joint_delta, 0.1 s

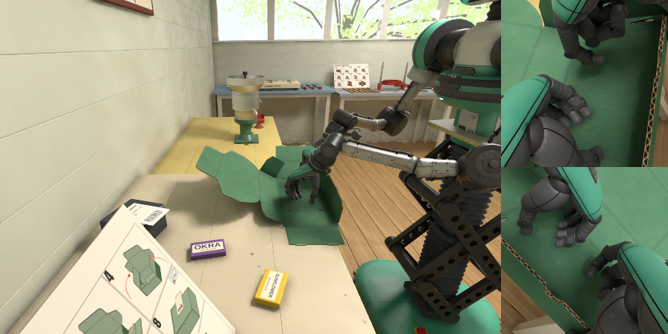R joints 20 13 -36 101 5 -72 26, 483 -34 44, -1 0 -100, 97 24 -1, 45, tips 12 4 120, 15 86 120, 6 43 74, -10 40 66, -21 39 59. L joints 34 18 -37 79 43 -64 -22, 530 59 19, -4 5 -100, -64 77 7, 37, tips 15 -21 124, 21 -73 125, 4 -73 125, -12 -73 122, -27 -75 109. Torso joints 306. Base. Camera 703 855 470, 0 -92 -40, -100 1 -1

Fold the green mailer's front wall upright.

R502502490482494516515495t498506500i500501501m500500500r500500500l500500500 L501497493482495497497498t501500500i500503500m500501500r500500500l500500500 B500500500
